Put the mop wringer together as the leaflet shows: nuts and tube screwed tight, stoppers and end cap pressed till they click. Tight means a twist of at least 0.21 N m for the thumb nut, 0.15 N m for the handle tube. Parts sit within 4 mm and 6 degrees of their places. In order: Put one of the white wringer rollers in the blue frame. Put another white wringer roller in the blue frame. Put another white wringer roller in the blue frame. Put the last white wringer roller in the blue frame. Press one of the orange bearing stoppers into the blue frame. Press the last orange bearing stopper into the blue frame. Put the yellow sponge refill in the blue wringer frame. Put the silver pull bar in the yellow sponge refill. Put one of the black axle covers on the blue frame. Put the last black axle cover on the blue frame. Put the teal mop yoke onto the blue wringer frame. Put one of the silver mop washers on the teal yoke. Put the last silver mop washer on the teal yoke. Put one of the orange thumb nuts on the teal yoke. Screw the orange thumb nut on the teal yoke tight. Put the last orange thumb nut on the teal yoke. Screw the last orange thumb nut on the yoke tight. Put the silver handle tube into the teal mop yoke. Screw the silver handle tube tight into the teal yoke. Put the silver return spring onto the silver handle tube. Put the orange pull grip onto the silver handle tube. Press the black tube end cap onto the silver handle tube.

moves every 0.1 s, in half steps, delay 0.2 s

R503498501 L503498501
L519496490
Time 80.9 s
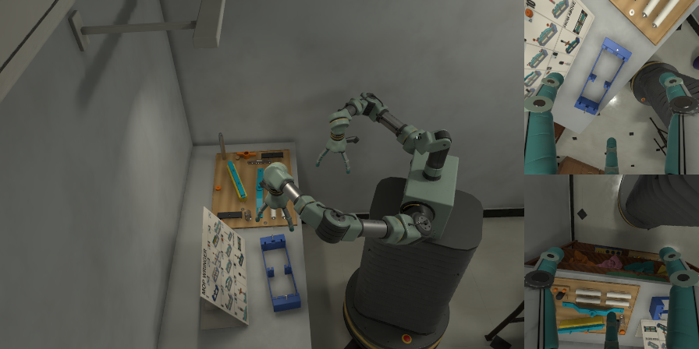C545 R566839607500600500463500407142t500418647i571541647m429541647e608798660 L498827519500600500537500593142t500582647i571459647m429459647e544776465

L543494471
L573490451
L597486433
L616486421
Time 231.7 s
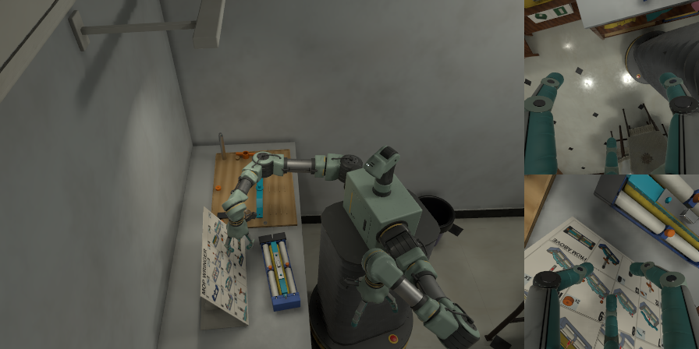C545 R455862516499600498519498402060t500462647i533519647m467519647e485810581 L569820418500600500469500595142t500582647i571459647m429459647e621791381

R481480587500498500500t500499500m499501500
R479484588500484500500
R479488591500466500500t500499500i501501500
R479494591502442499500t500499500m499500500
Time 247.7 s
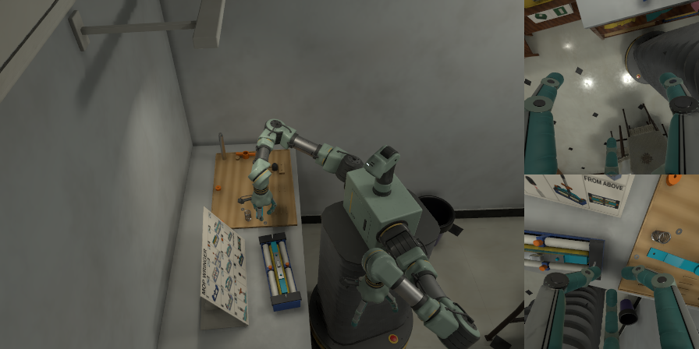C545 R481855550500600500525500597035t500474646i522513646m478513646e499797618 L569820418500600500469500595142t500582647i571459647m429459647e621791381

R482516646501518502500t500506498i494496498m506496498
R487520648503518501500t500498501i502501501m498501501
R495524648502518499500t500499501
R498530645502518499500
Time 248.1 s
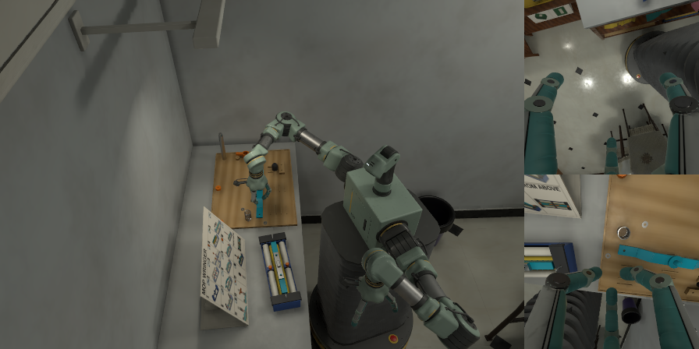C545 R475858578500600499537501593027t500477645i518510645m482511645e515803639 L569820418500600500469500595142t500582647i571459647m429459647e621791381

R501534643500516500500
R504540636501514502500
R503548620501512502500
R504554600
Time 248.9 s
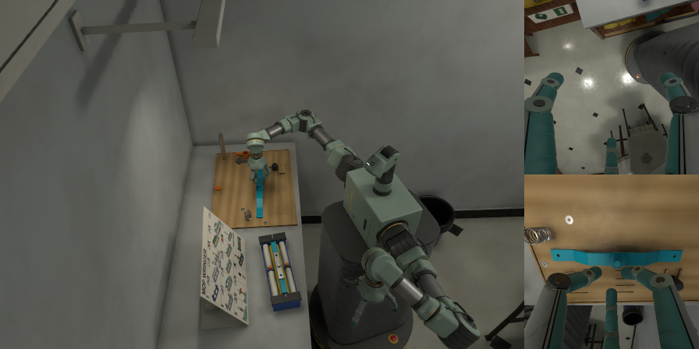C545 R475873618500600500551500586034t500475647i521512646m478512646e536814654 L569820418500600500469500595142t500582647i571459647m429459647e621791381

hold
hold
hold
hold
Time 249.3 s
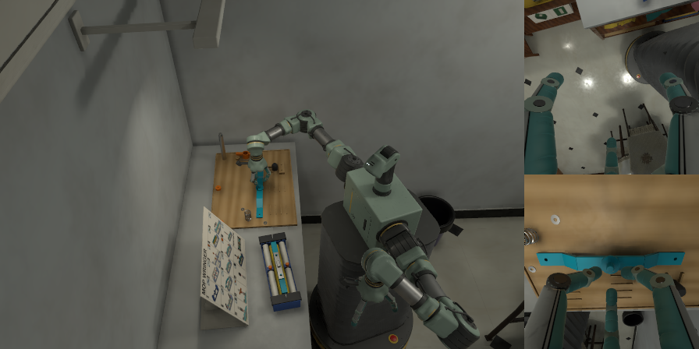C545 R475877620501600500551500586034t500475647i521512646m478512646e536815654 L569820418500600500469500595142t500582647i571459647m429459647e621791381

R502498499
R502498496
hold
hold
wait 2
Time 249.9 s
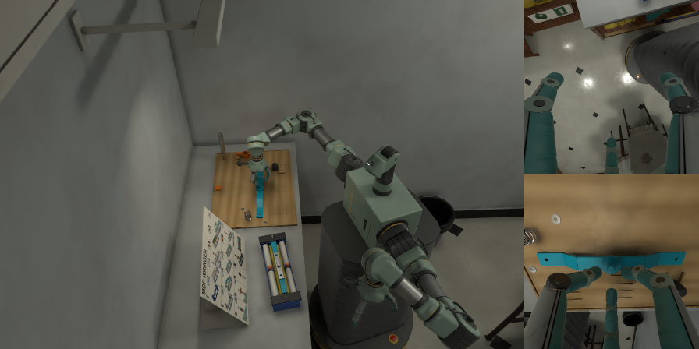C545 R475877619500600500551500586034t500475647i521512646m478512646e536814654 L569820418500600500469500595142t500582647i571459647m429459647e621791381

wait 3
R502520499
R500542500499498503500
R501554502
R501548502
R503530501
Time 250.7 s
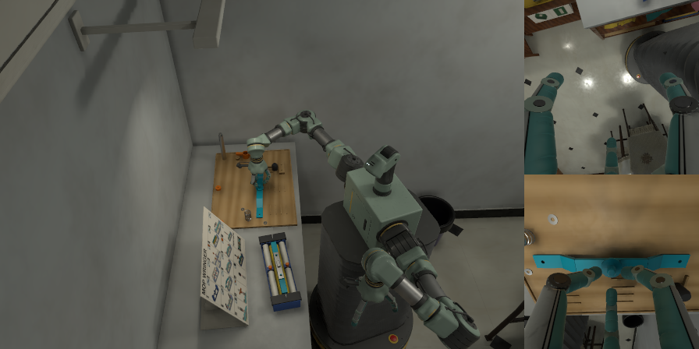C545 R475883619500600500551500586034t500475647i521512646m478512646e536815654 L569820418500600500469500595142t500582647i571459647m429459647e621791381

R502514499
hold
Rt500504500i497498500m503498500
Rt500512500i490494500m510494500
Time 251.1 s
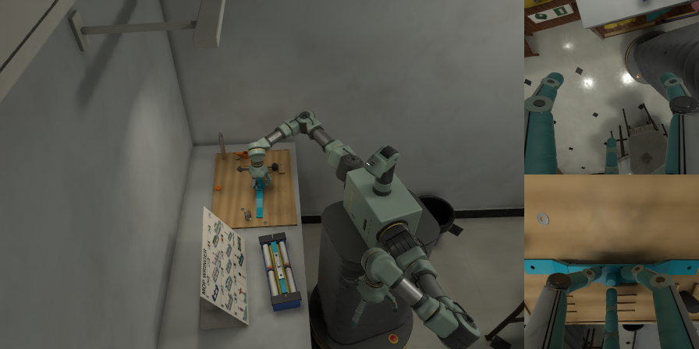C545 R475887619499600500551500586034t500475647i521512646m478512646e535816654 L569820418500600500469500595142t500582647i571459647m429459647e621791381

Rm510494500
Rt500503499i496498499m504498499
Rt500503497i493496495m507496495
Rt500505496i491495494m509495494
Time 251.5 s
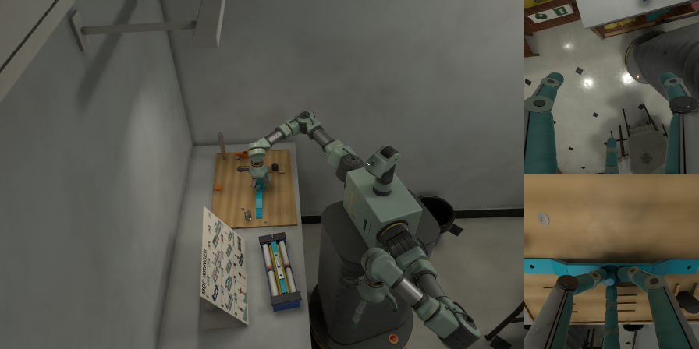C545 R475887619499600500551501586021t500483648i517509648m483510648e535816654 L569820418500600500469500595142t500582647i571459647m429459647e621791381

hold
Rt500503499i497498499m503498499
Rm501500500
hold
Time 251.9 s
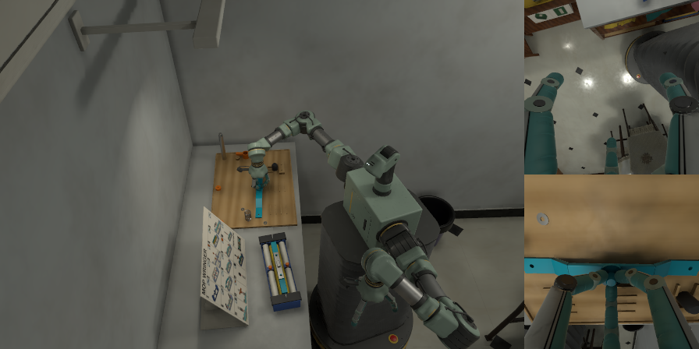C545 R475887619499600500551500586012t500485645i512507644m488506644e535816654 L569820418500600500469500595142t500582647i571459647m429459647e621791381

Rm502499499
R503492501i497497498
R503486501
R502476499
R502468499t500503499i497497499
R502460499
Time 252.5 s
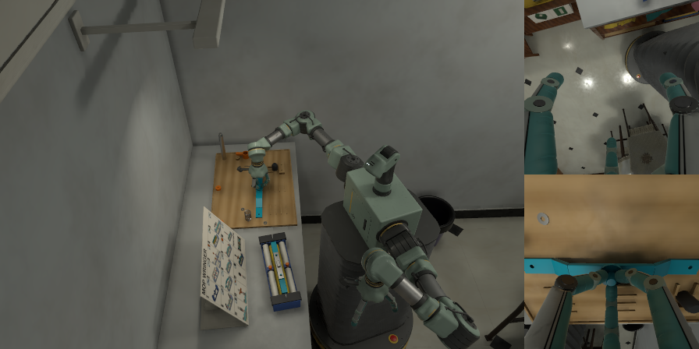C545 R475886619499600500551501586013t500485645i512507645m488507644e536816654 L569820418500600500469500595142t500582647i571459647m429459647e621791381

R503452501m503498499
R503448501t500504498i495496497
R503450501t500505498i494496497m504497498
R502464499m505497498
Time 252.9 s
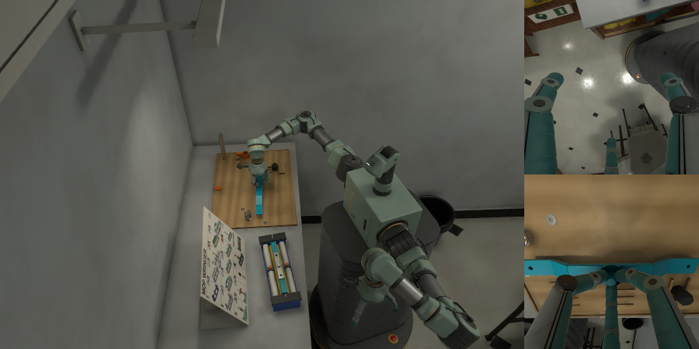C545 R475881619499600500551501586013t500485645i512507645m488507644e536815654 L569820418500600500469500595142t500582647i571459647m429459647e621791381

Ri494495497
hold
hold
hold
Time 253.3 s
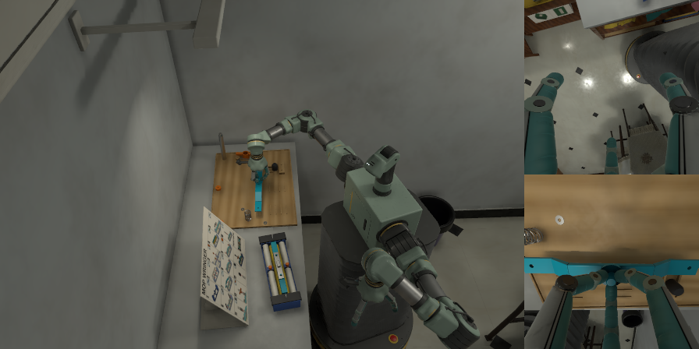C545 R475874619499600500550501586012t500485645i512506645m489506645e536814654 L569820418500600500469500595142t500582647i571459647m429459647e621791381

R514484471
R530470440500498500500
R542456405500494500500
R552448386500492500500e465472480 Le497500499
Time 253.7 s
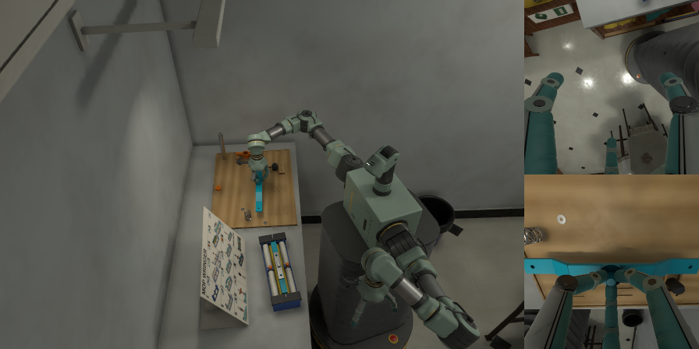C545 R476873615499600500550501586012t500485646i512506645m489506645e536814654 L569820419500600500469500595142t500582647i571459647m429459647e621791381

R556444374500492500500
R557444369500492500500
R555448365500492500500
R551452363499490498500
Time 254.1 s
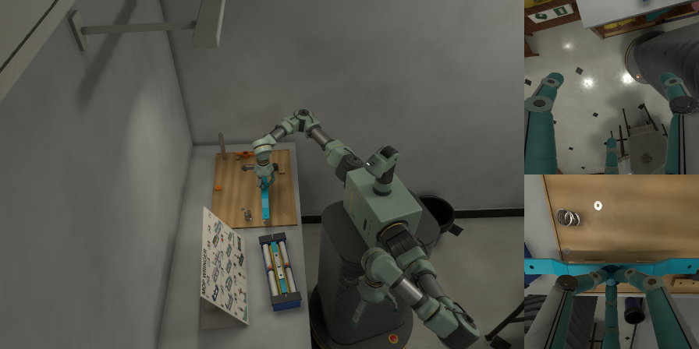C545 R485864595499600500546500589012t500485646i512506645m489506645e529809650 L569820418500600500469500595142t500582647i571459647m429459647e621791381

R546456359499490498500
R542462357499490498500e404448403
R537470353500490500500
R530476350500490500500
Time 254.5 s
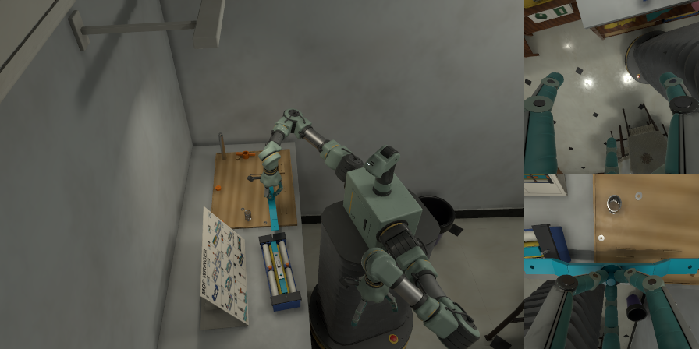C545 R492857571499600501541500591012t500485646i512506645m489506645e514801638 L569820418500600500469500595142t500582647i571459647m429459647e621791381

R526484348499492498500
R522492349497492499500i495495496m504497497
R522502349497492499500
R520510350
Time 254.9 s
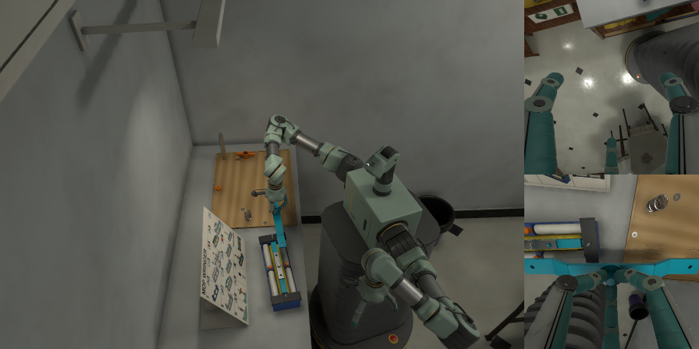C545 R497854546499600501536499593011t500485646i512506645m489506645e498795615 L569820418500600500469500595142t500582647i571459647m429459647e621791381

R521516351
R519522355498498501500
R517524366
R515528385
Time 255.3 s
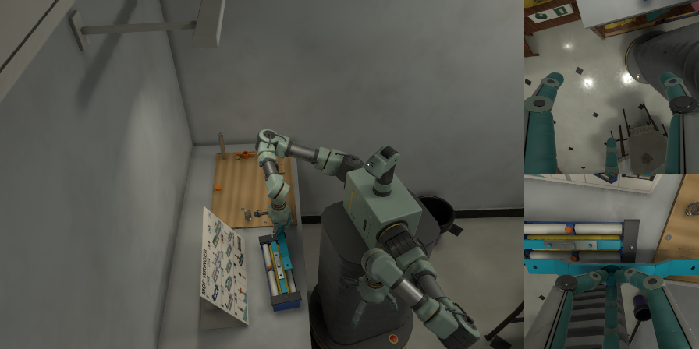C545 R499856523499600501534500594011t500485646i512506645m489506644e490795595 L569820418500600500469500595142t500582647i571459647m429459647e621791381

R512532410
R508534437
R505524463
hold
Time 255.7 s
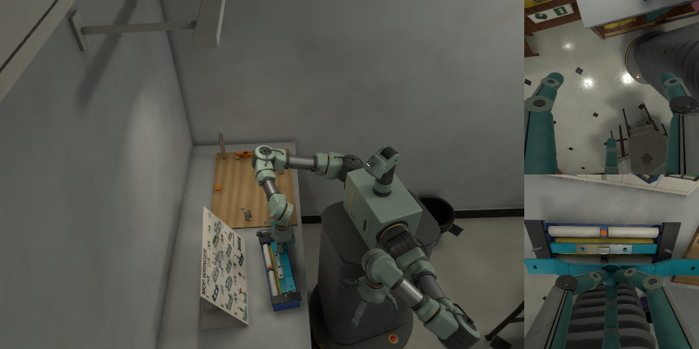C545 R501861504499600501534500594011t500485646i512506645m489506644e486797573 L570820418500600500469500595142t500582647i571459647m429459647e621791381

Rt500506497i495495497m503497498
hold
hold
hold
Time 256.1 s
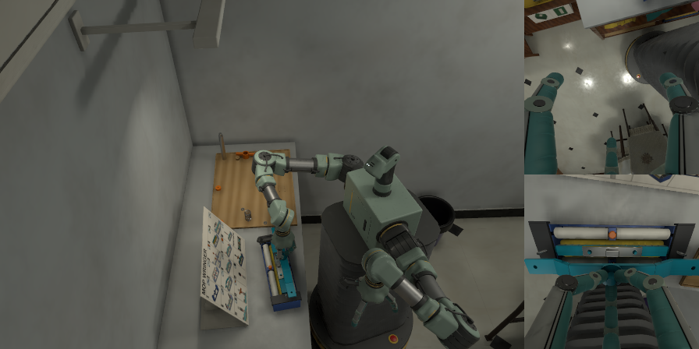C545 R501864500499600500534500594011t500485646i512506645m489506644e486800568 L569820418500600500469500595142t500582647i571459647m429459647e621791381

R502498503
hold
R502498506
hold
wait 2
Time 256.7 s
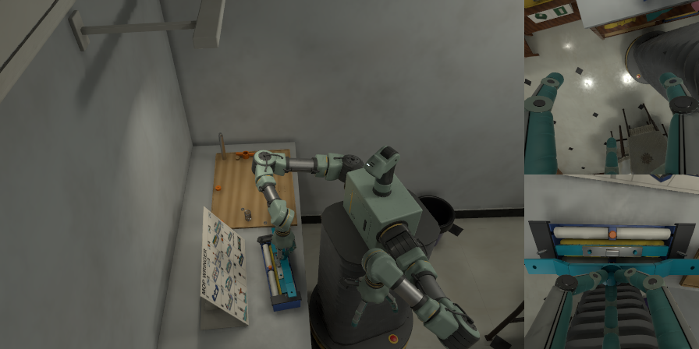C545 R502864500499600500534500594011t500485645i512506645m489506644e486800568 L570820418500600500469500595142t500582647i571459647m429459647e621791381

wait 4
R488498501497500499500
R477500501496502501500m503498499
R474506500494504502500
R478510503494504502500
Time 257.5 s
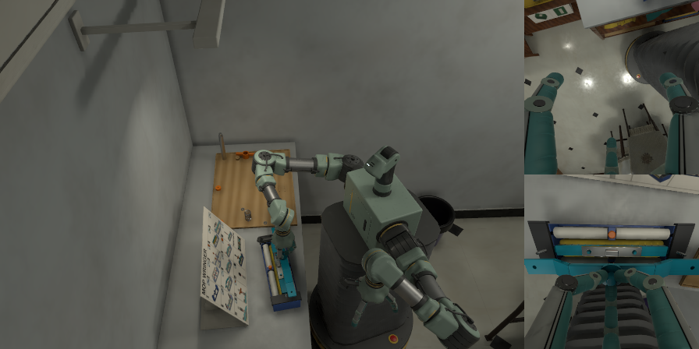C545 R501864500499600500534500594011t500485645i512506645m489506644e486800569 L570820418500600500469500595142t500582647i571459647m429459647e621791381

R487510502
R494510502
R501508502498500501500
R502508503
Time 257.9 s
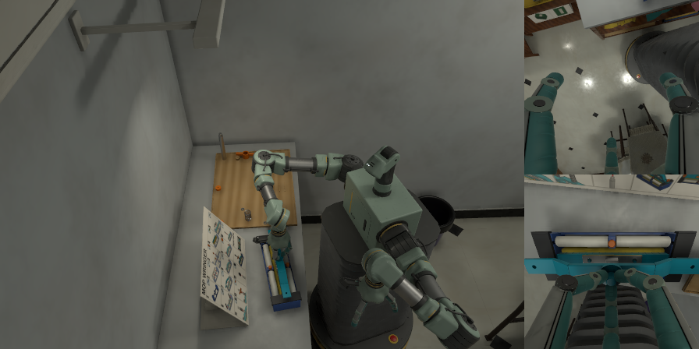C545 R497866500498600497535504593012t500485645i512506645m488506645e485802571 L569820418500600500469500595142t500582647i571459647m429459647e621791381

R502504503
hold
hold
hold
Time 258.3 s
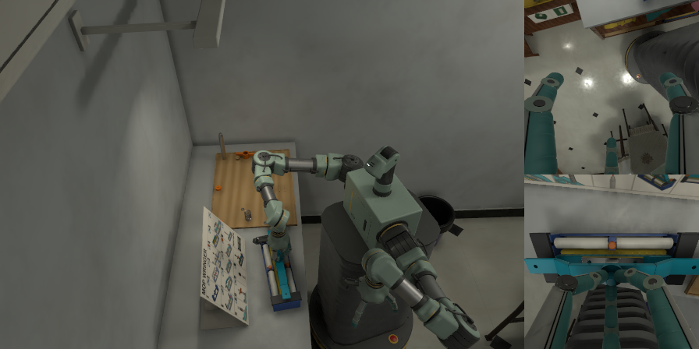C545 R497868500498600496535504593012t500485645i512506645m488506645e485803571 L570820418500600500469500595142t500582647i571459647m429459647e621791381

R501504502
R501510502
R502518503
R502520503
R502520503i496496498m503498498
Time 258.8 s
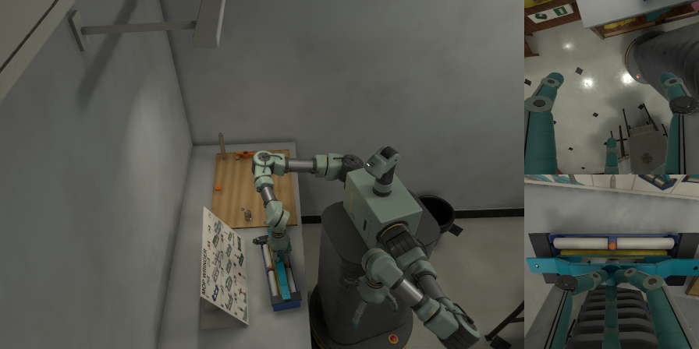C545 R497869500498600496535504593012t500485646i512506645m488506645e485804571 L570820418500600500469500595142t500582647i571459647m429459647e621791381

R502518506
R502516506
R502518506
Ri498497500m502499499
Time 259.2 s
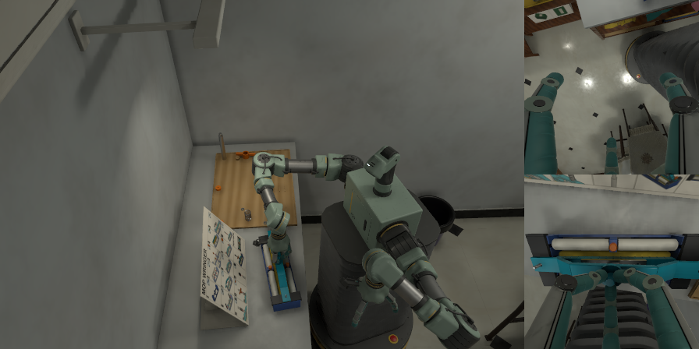C545 R497871500497600496535505593011t500484646i512505644m489505644e485805571 L570820418500600500469500595142t500582647i571459647m429459647e621791381

Rt500506498i495499499m505499499
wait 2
R502506506
R502494506
R502482506
R503472505
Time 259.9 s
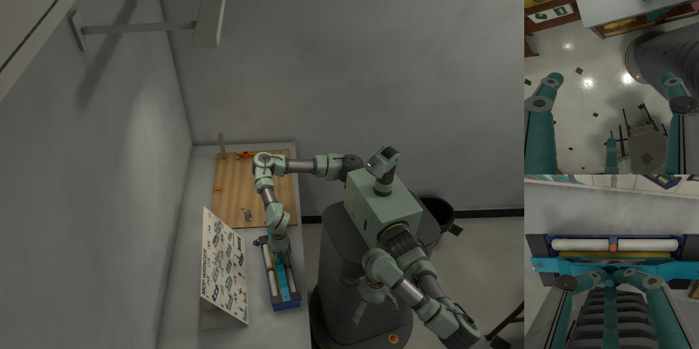C545 R497871500497600496535505594011t500484646i511504643m489505644e485805571 L570820418500600500469500595142t500582647i571459647m429459647e621791381

R503462505
R506460506i494497497m505497497
R515464504
R528472506
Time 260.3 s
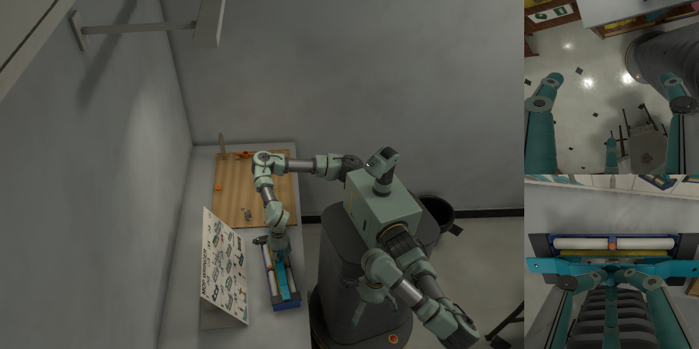C545 R497867500498600496535504593012t500485646i511506645m489506645e485803571 L569820418500600500469500595142t500582647i571459647m429459647e621791381

R529488505502500499500
R525504505
R515508504
Ri494495496m506497497
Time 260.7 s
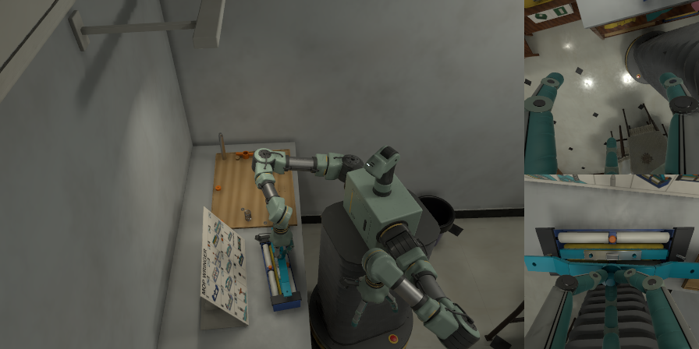C545 R501863501498600497535504593011t500485646i511506645m488506645e486800571 L570820418500600500469500595142t500582647i571459647m429459647e621791381

hold
hold
hold
hold
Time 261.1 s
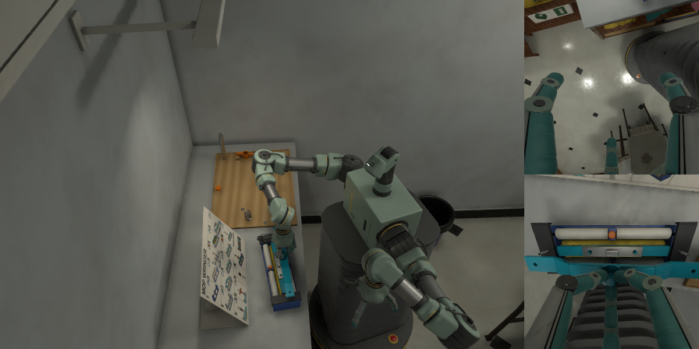C545 R502864501498600497535503593011t500485646i511506645m488506645e486801571 L569820418500600500469500595142t500582647i571459647m429459647e621791381

hold
hold
hold
hold
hold
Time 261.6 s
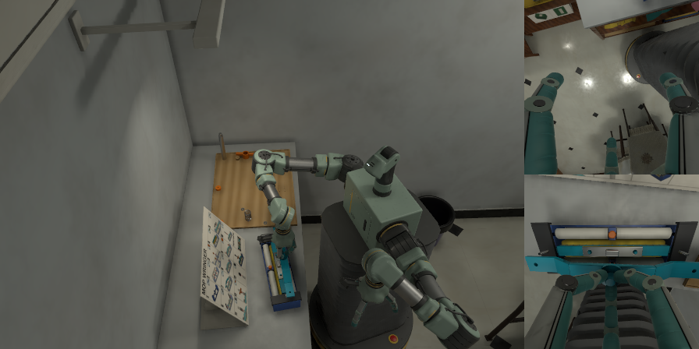C545 R502864501498600497535503593011t500485646i511506645m488506645e486801571 L569820418500600500469500595142t500582647i571459647m429459647e621791381

R490500499498500504500
R477504498497500507500
R474508498496498508500
R480510499496498508500
R488510501
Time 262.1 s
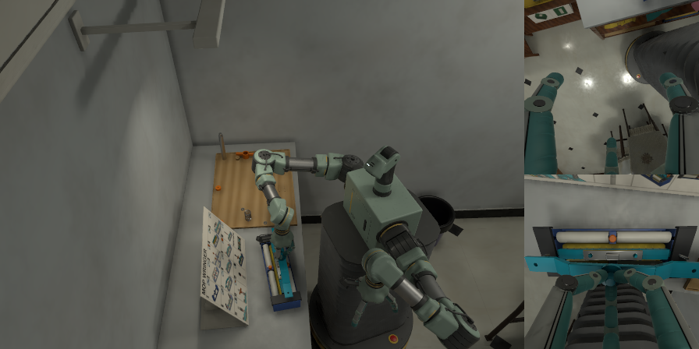C545 R499865500496600496535505593011t500485646i511506645m488506645e486801571 L570820418500600500469500595142t500582647i571459647m429459647e621791381

R496510501498500504500
R499510503
R501508502
R502506503
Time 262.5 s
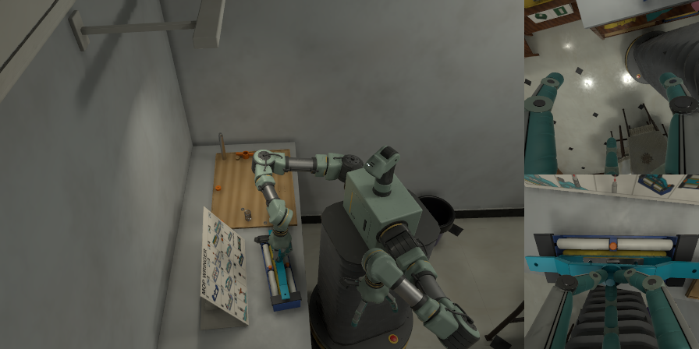C545 R497867500493600494534508594011t500485646i511506645m488506645e485802571 L570820418500600500469500595142t500582647i571459647m429459647e621791381

Rt500504498i494494496
hold
hold
R499502503
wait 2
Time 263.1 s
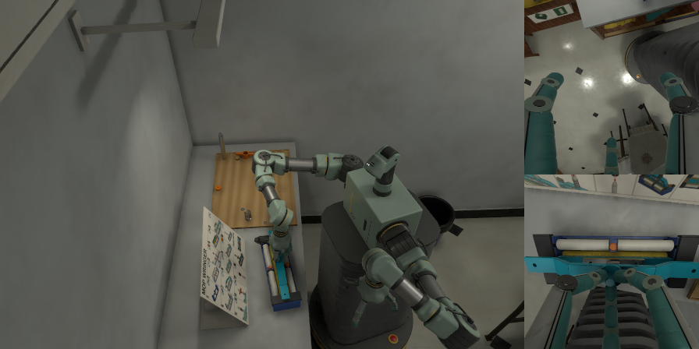C545 R497868500493600494534508594011t500484646i511505644m489505644e485803571 L570820418500600500469500595142t500582647i571459647m429459647e621791381

R501502502
R503502501
hold
R506502501
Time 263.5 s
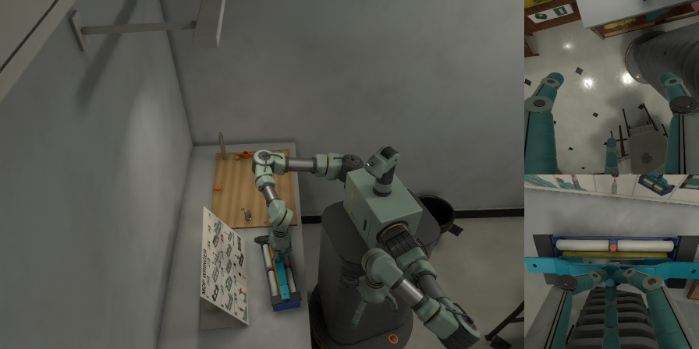C545 R497868500493600494534508594011t500484646i511505644m489505644e485803572 L570820418500600500469500595142t500582647i571459647m429459647e621791381

hold
R505502504
hold
R502502503
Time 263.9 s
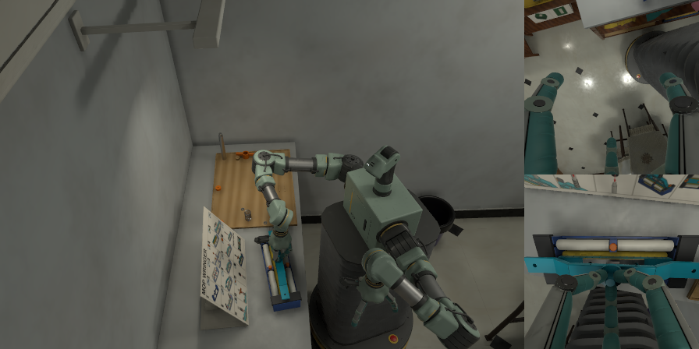C545 R497868500493600494535508594011t500484646i512505644m489505644e485803571 L570820418500600500469500595142t500582647i571459647m429459647e621791381

R501502504
R499502503
hold
hold
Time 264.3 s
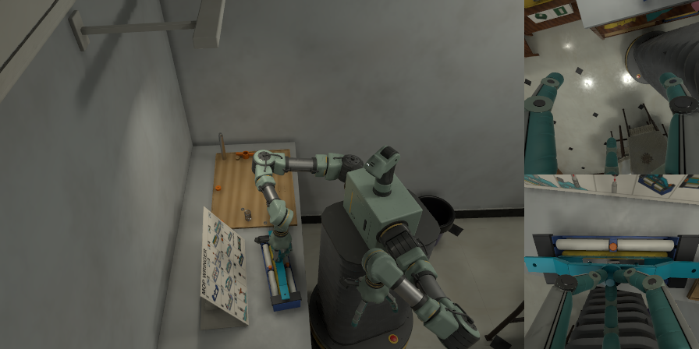C545 R497868500493600494534508594011t500484646i512505644m489505644e485803572 L570820418500600500469500595142t500582647i571459647m429459647e621791381

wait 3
R499500503
hold
R500502500
R502500499
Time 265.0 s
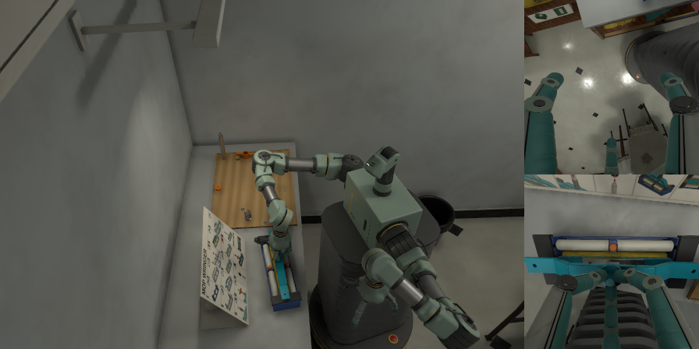C545 R497868500493600494534508594011t500484646i512505644m489505644e485803572 L570820418500600500469500595142t500582647i571459647m429459647e621791381

R503498498
hold
R506498498
Ri492494495m504496497
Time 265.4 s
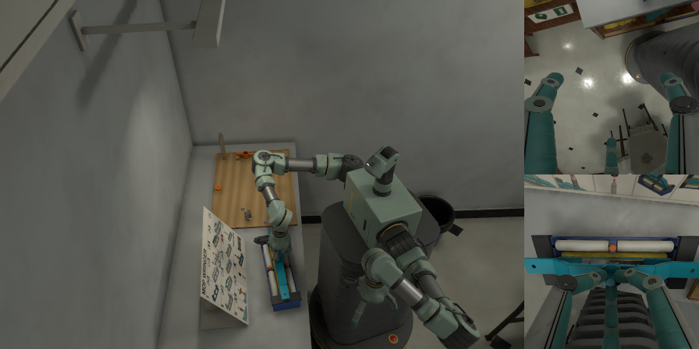C545 R497868500493600494534508594011t500484646i512505644m489506644e485803571 L569820418500600500469500595142t500582647i571459647m429459647e621791381

R507498500
hold
R506498501
R504498502
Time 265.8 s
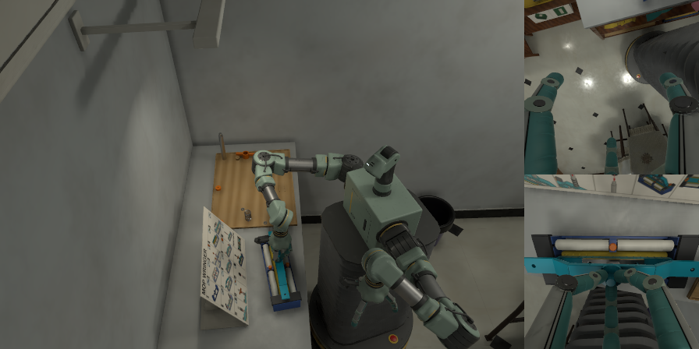C545 R497868500493600495535508594011t500485646i512506644m489506644e485803571 L569820418500600500469500595142t500582647i571459647m429459647e621791381

R502498503
R501498504
hold
R499498503
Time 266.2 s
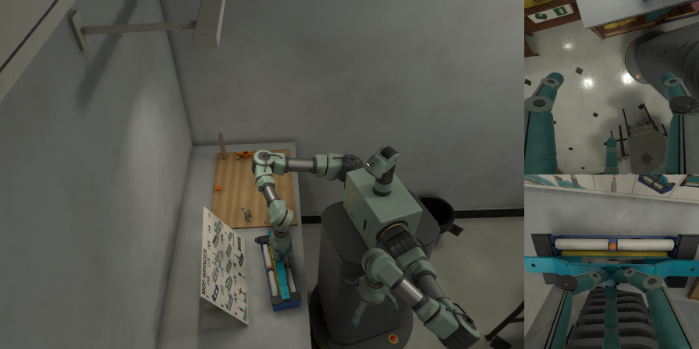C545 R497868500493600494535508594011t500485646i512506644m489506644e485803571 L569820418500600500469500595142t500582647i571459647m429459647e621791381

R499498503
R498498501
R498498501
R500498500
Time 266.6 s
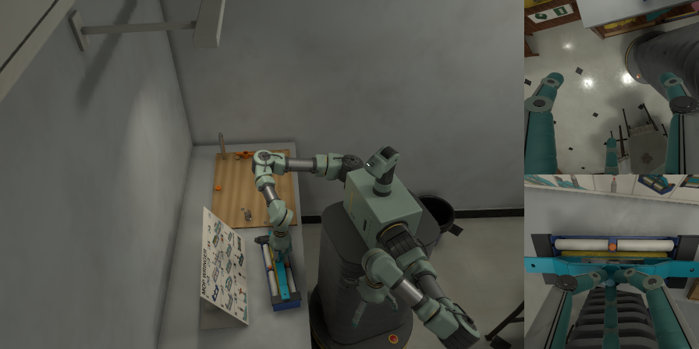C545 R497868500493600494534508594011t500484646i511505644m488505644e485803572 L570820418500600500469500595142t500582647i571459647m429459647e621791381

R504498499
hold
hold
hold
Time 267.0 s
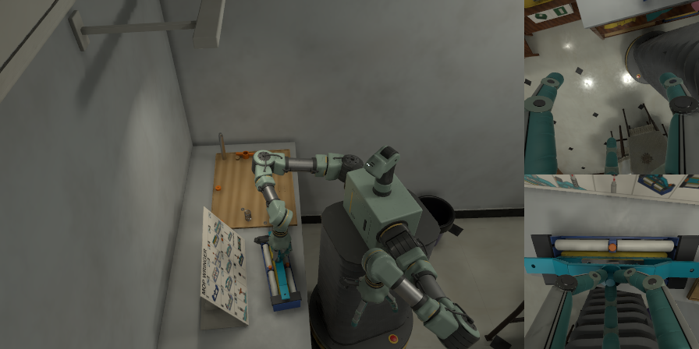C545 R497868500493600494534508594011t500484646i512505644m489505644e485803572 L569820418500600500469500595142t500582647i571459647m429459647e621791381

R501504502
R501510504
R501516504
R501520502
R501520502
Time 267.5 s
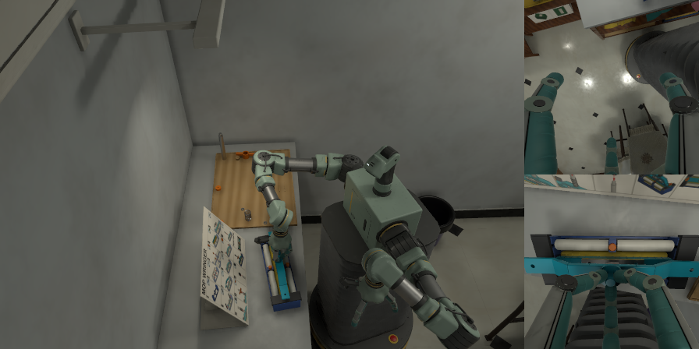C545 R497869500493600494534508594011t500484646i512505644m489505644e485803572 L570820418500600500469500595142t500582647i571459647m429459647e621791381

R503518501
R503520501
R504522502t500505498i494497497m505498498
hold
